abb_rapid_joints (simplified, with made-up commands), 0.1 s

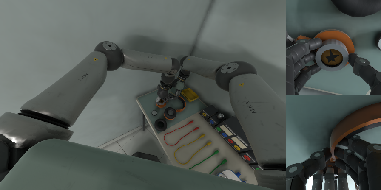R joints 93 3 -139 42 -57 63 -95, 613 -108 27, -36 28 -89, -62 -79 0, 0, tips 0 -11 144, 23 11 143, 0 6 147, -23 9 146. L joints 95 -2 -111 73 -71 11 128, 546 -43 41, -1 0 -100, -80 61 1, 51, tips 0 32 145, 23 -26 146, 0 -36 147, -23 -26 146. Torso joints 707. Base. Camera 130 14 625, 60 12 -79, 19 -98 0
T_ROB_R: MoveAbsJ [92.7,3.4,-138.6,42.2,-57.2,62.6,-94.6], v10, fine, tool0;
T_ROB_R: g_MoveTo 0.0;
T_ROB_R: Set_thumb [0.0,-10.6,143.6];
T_ROB_R: Set_index [23.0,10.7,143.1];
T_ROB_R: Set_middle [0.0,6.1,146.5];
T_ROB_R: Set_ring [-23.0,8.6,145.5];
T_ROB_L: MoveAbsJ [94.8,-1.6,-111.4,72.9,-70.9,11.2,128.1], v10, fine, tool0;
T_ROB_L: g_MoveTo 50.7;
T_ROB_L: Set_thumb [0.0,32.4,144.7];
T_ROB_L: Set_index [23.0,-26.4,146.5];
T_ROB_L: Set_middle [0.0,-36.0,146.8];
T_ROB_L: Set_ring [-23.0,-26.1,146.0];
Set_torso [707.5];
Set_base [0.0,0.0,0.0];

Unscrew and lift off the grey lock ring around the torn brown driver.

T_ROB_R: MoveAbsJ [92.8,3.7,-138.1,42.6,-57.4,62.0,-94.6], v20, fine, tool0;
T_ROB_R: g_MoveTo 0.3;
T_ROB_R: Set_thumb [0.0,9.4,133.1];
T_ROB_R: Set_index [23.0,1.7,139.1];
T_ROB_R: Set_middle [0.0,-10.9,138.0];
T_ROB_R: Set_ring [-23.0,-3.5,139.5];
T_ROB_L: MoveAbsJ [93.5,-1.3,-109.4,72.3,-72.8,9.6,137.5], v80, fine, tool0;
T_ROB_L: g_MoveTo 51.1;
T_ROB_L: Set_thumb [0.0,32.3,144.6];
T_ROB_L: Set_index [23.0,-27.9,146.4];
T_ROB_L: Set_middle [0.0,-37.4,146.8];
T_ROB_L: Set_ring [-23.0,-27.6,145.9];
Set_base [0.0,0.3,0.0];
